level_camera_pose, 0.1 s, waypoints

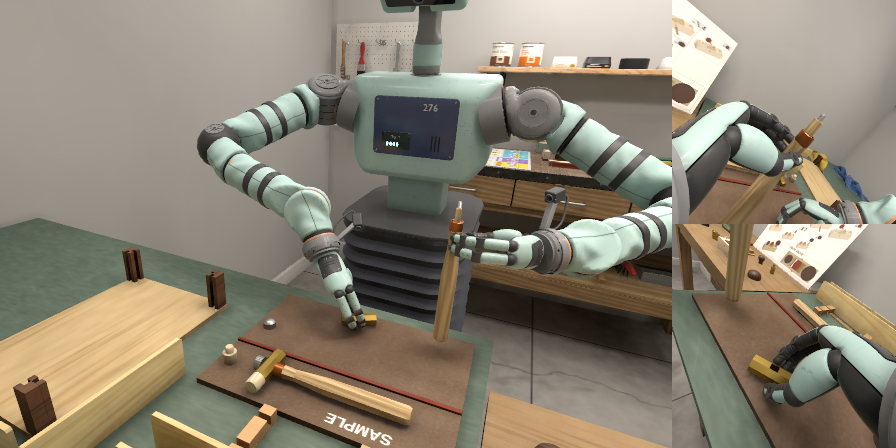R 43 377 572, 38 93 -1, 8 -5 -100, 23, tips 13 21 104, 20 57 105, 5 56 105. L 175 207 506, -94 1 33, 33 10 94, 10, tips 14 -29 105, 19 -52 105, 5 -50 105. Base. Camera 1260, 1 35 94, 100 -3 0
R511594393538593499508495400023t500500500i500500500m500500500 L544552376406501533533510594010t500500500i500500500m500500500 B500500500

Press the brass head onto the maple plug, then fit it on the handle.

R511594393538593500509496401014t500506500i500494500m500498499 L544552376406501533533509594000t502476490i499511496m500511495
